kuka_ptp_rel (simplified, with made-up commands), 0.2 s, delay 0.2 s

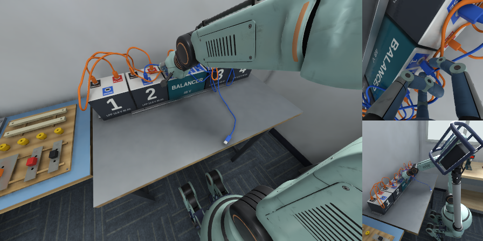R joints -3 -11 113 -9 17 6, 553 18 145, 75 0 -67, 66 7 74, 32, tips 0 28 102, 19 11 147, -19 10 147. Torso joints 34. Base. Camera 86 180 448, 54 -24 -81, -41 -91 0

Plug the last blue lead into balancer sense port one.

PTP_REL {A1 1.31, A2 2.37, A3 -6.60, A4 3.65, A5 9.72, A6 -5.20}
GRIP(32.8)
